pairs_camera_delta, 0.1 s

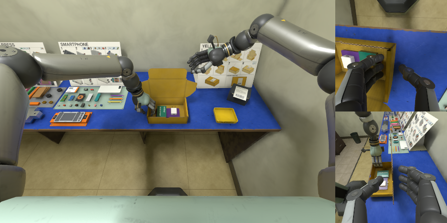R 127 -218 616, -84 34 42, -3 -80 59, 35, tips 0 -27 145, 23 25 147, 0 25 146, -23 25 146. L -117 -1 732, 20 60 77, -98 12 16, 33, tips 0 27 145, 23 -25 147, 0 -24 146, -23 -25 146. Base. Head 0 52. Camera 641, 0 -61 -79

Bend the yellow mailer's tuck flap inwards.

R: position x=-23 y=+5 z=+11 rotation rx=-0.7 ry=+0.0 rz=+1.1 thumb thumb_x=+0 thumb_y=+0 thumb_z=+0 index index_x=+0 index_y=-1 index_z=+0 middle middle_x=+0 middle_y=-1 middle_z=+0 ring ring_x=+0 ring_y=-1 ring_z=+0 | L: position x=+0 y=+0 z=+0 rotation rx=+0.1 ry=+0.0 rz=+0.0 grip=+1 thumb thumb_x=+0 thumb_y=+0 thumb_z=+0 index index_x=+0 index_y=+0 index_z=+0 middle middle_x=+0 middle_y=+0 middle_z=+0 ring ring_x=+0 ring_y=+1 ring_z=+0 | base forward=+0 left=+0 turn_left=+0.0
